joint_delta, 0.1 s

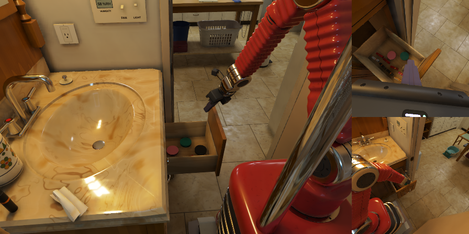R joints -17 23 129 91 10 77, 520 208 791, 38 31 -87, 53 -84 -6, 0. Camera -305 417 1440, 77 -5 -64, -7 -100 -1

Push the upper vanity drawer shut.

R580485535546603312500
